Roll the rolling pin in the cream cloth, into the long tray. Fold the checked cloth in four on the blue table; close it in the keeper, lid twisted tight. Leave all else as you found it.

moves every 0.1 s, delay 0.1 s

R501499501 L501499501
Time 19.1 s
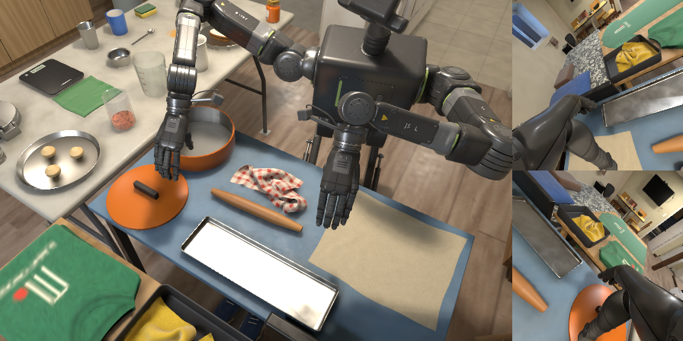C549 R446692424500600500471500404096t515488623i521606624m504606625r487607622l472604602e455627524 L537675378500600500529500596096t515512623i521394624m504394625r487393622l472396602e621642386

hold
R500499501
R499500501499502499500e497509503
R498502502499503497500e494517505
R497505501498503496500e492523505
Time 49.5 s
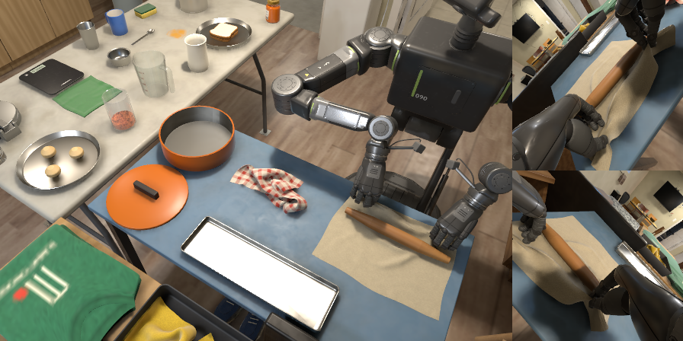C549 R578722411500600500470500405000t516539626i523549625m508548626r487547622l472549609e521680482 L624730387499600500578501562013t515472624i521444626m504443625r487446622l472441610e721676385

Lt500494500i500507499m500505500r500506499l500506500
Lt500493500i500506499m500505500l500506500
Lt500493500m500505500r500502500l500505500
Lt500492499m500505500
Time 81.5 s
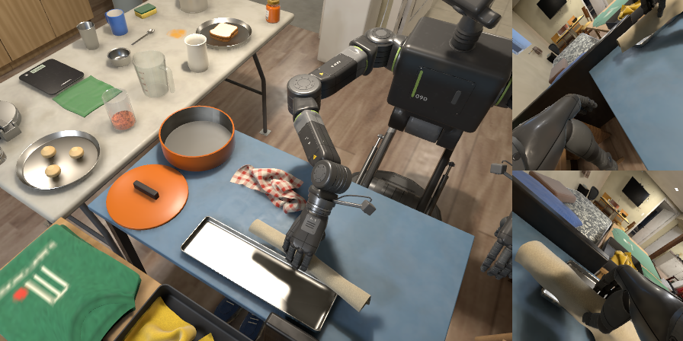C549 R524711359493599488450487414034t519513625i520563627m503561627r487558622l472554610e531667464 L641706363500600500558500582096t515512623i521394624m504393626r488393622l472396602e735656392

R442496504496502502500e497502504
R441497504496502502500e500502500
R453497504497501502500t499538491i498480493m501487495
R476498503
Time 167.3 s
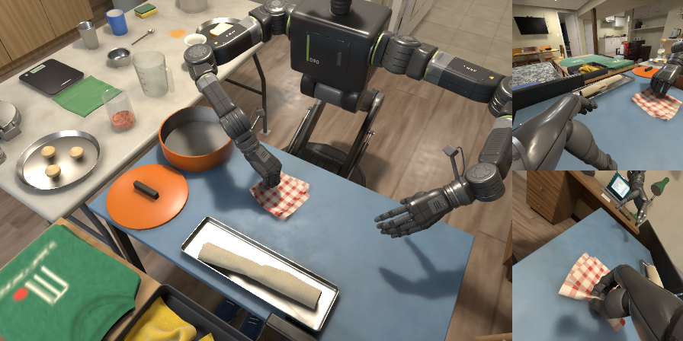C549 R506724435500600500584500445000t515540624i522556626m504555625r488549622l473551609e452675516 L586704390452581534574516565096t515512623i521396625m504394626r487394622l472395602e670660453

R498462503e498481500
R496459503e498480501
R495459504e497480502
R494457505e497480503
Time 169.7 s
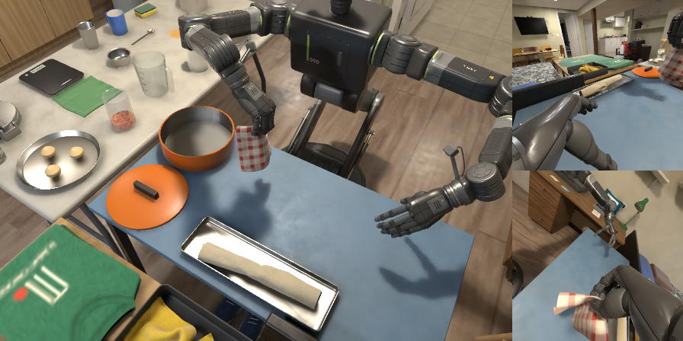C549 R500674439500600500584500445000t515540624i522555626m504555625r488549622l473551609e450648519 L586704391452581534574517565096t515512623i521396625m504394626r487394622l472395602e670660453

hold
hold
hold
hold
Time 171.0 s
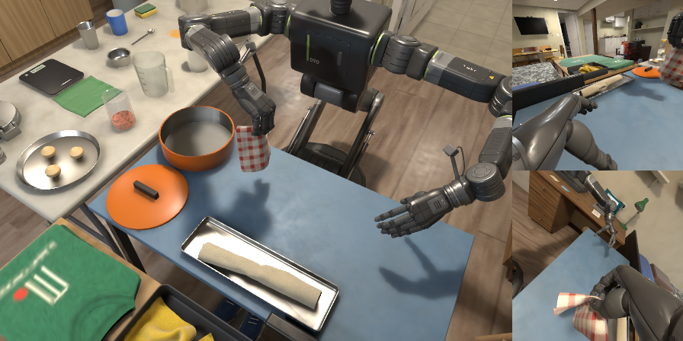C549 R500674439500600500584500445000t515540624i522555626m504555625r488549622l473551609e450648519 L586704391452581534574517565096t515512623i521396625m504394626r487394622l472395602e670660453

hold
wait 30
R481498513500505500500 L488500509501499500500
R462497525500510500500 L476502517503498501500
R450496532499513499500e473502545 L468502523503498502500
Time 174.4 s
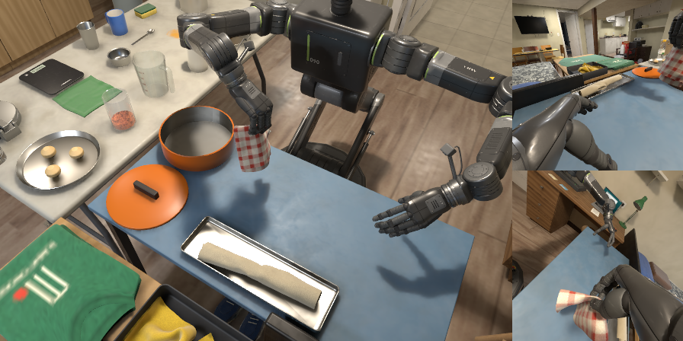C549 R496674442499600500581501442000t515540624i522555626m504555625r488549622l473551609e449649520 L583705392452580535574516566096t515512623i521396625m504394626r487394622l472395602e670660453

R452497532500513499500 L468502523503498502500
R454497530500512500500 L469503521503498502500
R457499528501512501500 L470504520503498502500
R461503526500512500500 L470504520503498502500
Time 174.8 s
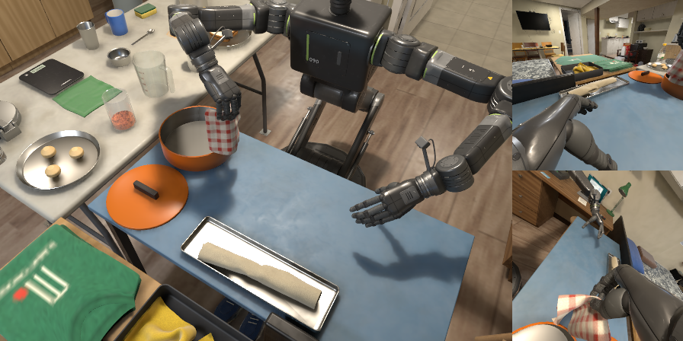C549 R476673454500600499570499428000t514540624i522555626m504555625r488549622l473551609e439650538 L570706401449577537571515568096t515512623i521396625m504394626r487394622l472395602e669660452

R466508523500512500500e490505535 L469503522503497502500
R473515519e493506527 L465503524504497502500
R481521514501503500500 L462503526504497502500
R488528509 L460504527504497502500e480489483
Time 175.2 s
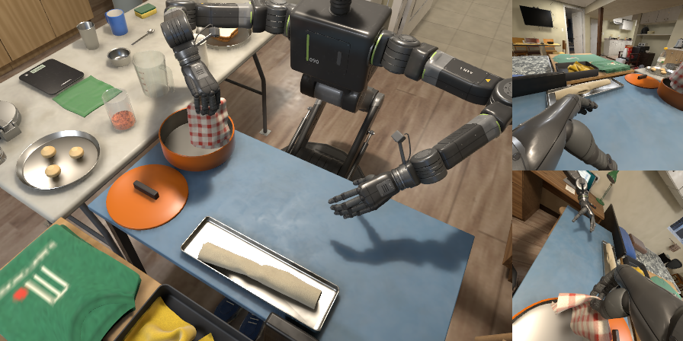C549 R463678462500600500560500420000t514540624i522555626m504556625r488549622l473551609e435652552 L556708410445574539568513572096t515512623i521396625m504394626r487394622l472395602e665660448

R493531506 L459504528504497502500
R495532507 L459504528504497502500
R495531508 L459504529505497503500
R493528511 L460504528505497503500
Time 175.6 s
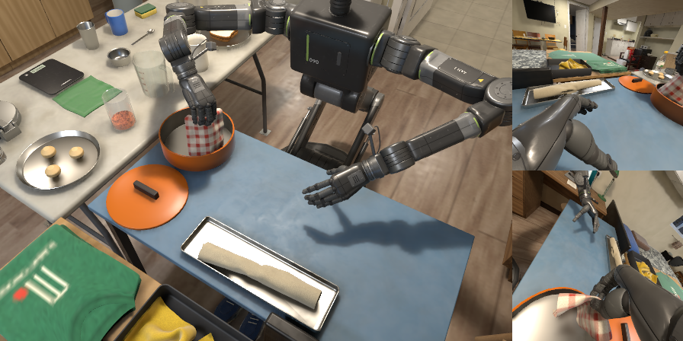C549 R460691465500600500560500420000t514540624i522555626m504556625r488549622l473551609e434658557 L539710420441570541565510575096t515512623i521396625m504394626r487394622l472395602e656654441

R492524512 L463503526504497502500e442459482
R489522515 L463503526504497502500e445471486
R488522519 L461506527504497502500e443483488
R485523523498500499500e499508527 L459507529505497502500e440488489
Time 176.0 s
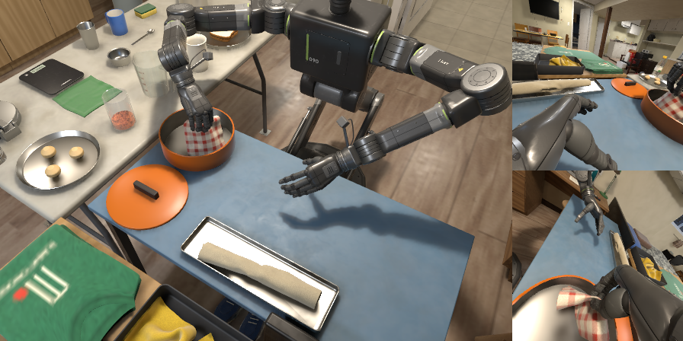C549 R456701470500600500560500420000t514540624i522555626m504556625r488549622l473551609e433662563 L523711431437565543562508578096t515512623i521396625m504394626r487394622l472395602e635639433

R483521524496500498500 L457505529505496502500e439491494
R483519525495500496500 L458503529504496502500e443496497
R483520525495500496500 L460505529504497502500e444500500
R483519524495500496500 L461504527504497503500
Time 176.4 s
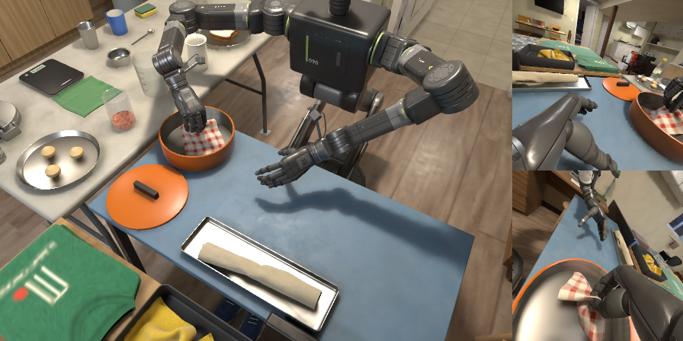C549 R449710479504600495560494420000t514540624i522555626m504556625r488549622l473551609e433666575 L506714442434561544558504581096t515512623i521396625m504394626r487394622l472395602e611635430

R485520523496500497500 L463505526504497503500
R487520520497500498500 L464504524504497502500
R489520516497500499500 L465503524504497502500
R492521513498500499500 L474502519503498502500
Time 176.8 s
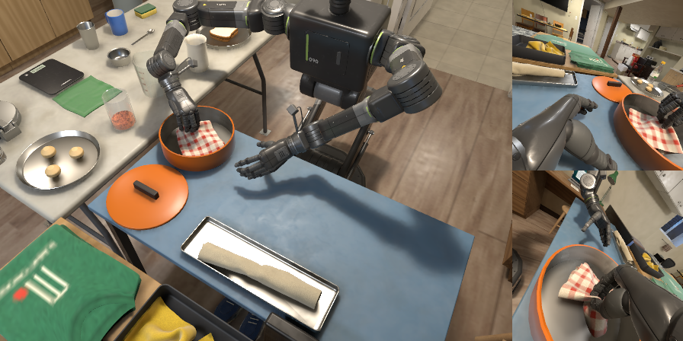C549 R443719488508599489559487421000t514540624i522555626m504556625r488549622l473551609e435668585 L490716453430556545555501584096t515512623i521396625m504394626r487394622l472395602e591636432

R494522510 L488501510
R497517507t503518492i498489495m500497498r500503500l499502500
Rt502504497i499500498m500504499r500509500l499506500
R501501501t501489500i500510499m500510500r500519501l499514501
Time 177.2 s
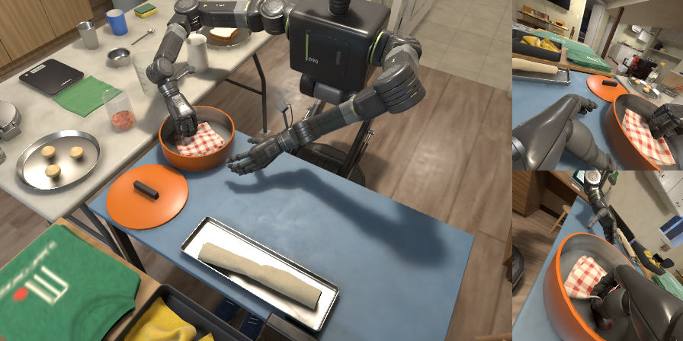C549 R440727491509599488559485421000t514541624i521556626m504556625r488551622l472552609e436670588 L484717456429554545553500585096t515512623i521396625m504394626r487394622l472395602e583638434

Rt501485501i500512500m500511501r500513500l500516500
Rt500484501i500511500r500510500
Rt500492500i500505500l501507499
hold
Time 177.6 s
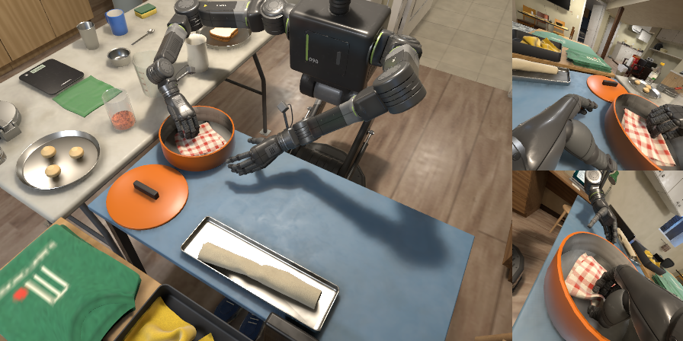C549 R440727491509599488559485421026t515526624i521568625m504568625r487567622l472569609e436670588 L485717456429554545553500585096t515512623i521396625m504394626r487394622l472395602e583638434

hold
R502490499501500501500
R503478498503500503500
R504468496505500504500
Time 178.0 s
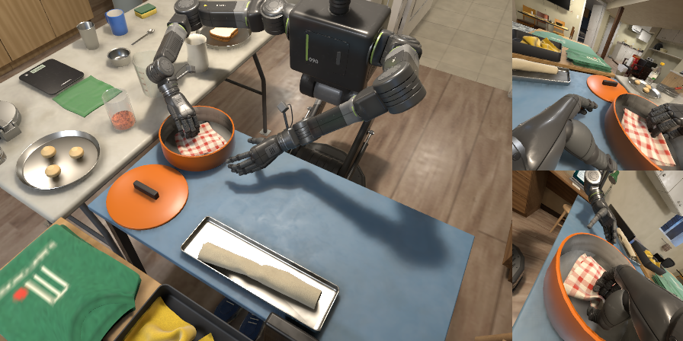C549 R440725491508599489559486420028t515525624i521568625m504568625r487569622l472571609e436670588 L484717456429554545553500585096t515512623i521396625m504394626r487394622l472395602e583638434

R505465495506500504500
R506465492505500503500
R507466490
R506469487
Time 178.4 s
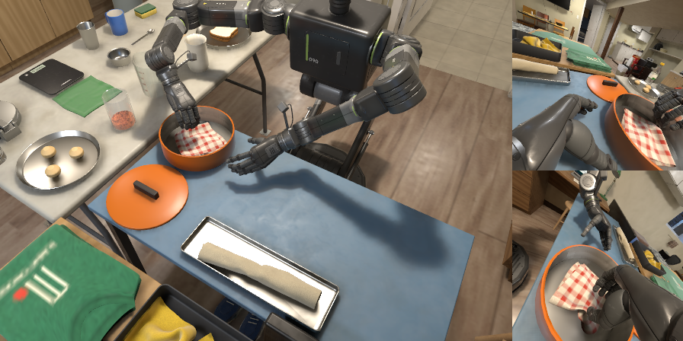C549 R442712489503600496560495420028t515525624i521568625m504568625r487569622l472571609e435667585 L485717456429554545553500585096t515512623i521396625m504394626r487394622l472395602e583638434

R505473484i500501501m500501500r500501500l500501500e497492484
R502478480500505500500t500494501i500506501m500506500r500506500l500506500
R499483476501513500500t500494500i500505500
R494489473501518501500
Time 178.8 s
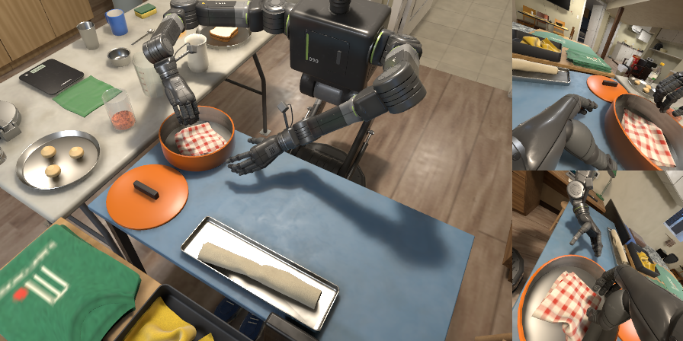C549 R443702482503600496556495417035t515522625i521572626m504572625r487572622l472575609e434664579 L485717456429554545553500585096t515512623i521396625m504394626r487394622l472395602e583638434

R491494471501520501500
R489496469501521501500
R488498469501521501500
R487498468501520501500
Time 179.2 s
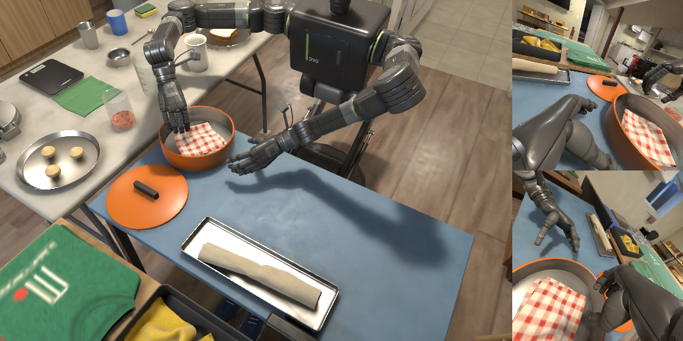C549 R439700470502600498530498405040t515519624i521574625m504574625r487575622l472577609e433663570 L485717456429554545553500585096t515512623i521396625m504394626r487394622l472395602e583638434

R487499469501520501500e501494473
R486501468501520501500e502493472
R485502468501520501500e503494471
R484505468500519501500
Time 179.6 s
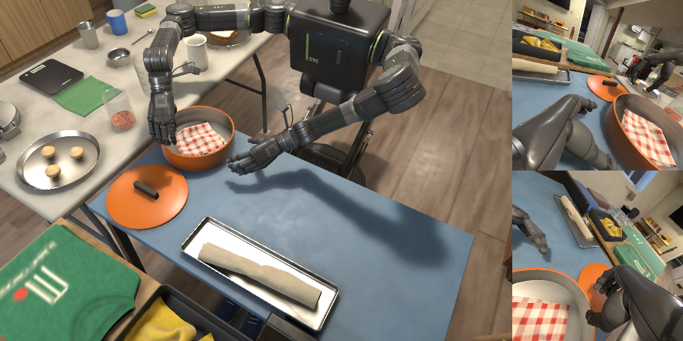C549 R433700456501600500503500400040t515519624i521574625m504574625r487575622l472577609e433661560 L485717456429554545553500585096t515512623i521396625m504394626r487394622l472395602e583638434

R482507468500518501500
R481511469500518501500
R479514468500518501500
R479515468500517501500
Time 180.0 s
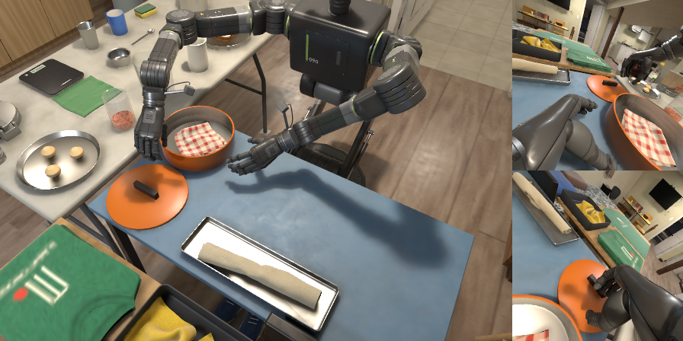C549 R425704443501600500477500403040t515519624i521574625m504574625r487575622l472577609e436660547 L485717456429554545553500585096t515512623i521396625m504394626r487394622l472395602e583638434

R478515468500517501500
R478516468500517501500
R478517469499517501500e522504455
R484513476499513501500
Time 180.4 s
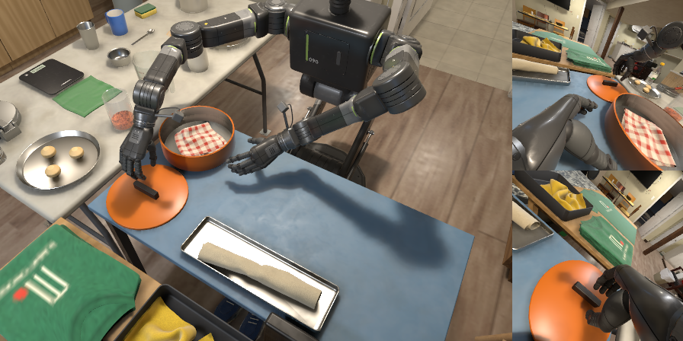C549 R416711430501600500455501411040t515519624i521574625m504574625r487575622l472577609e442662531 L485717456429554545553500585096t515512623i521396625m504394626r487394622l472395602e582638434

R492504488
hold
hold
hold
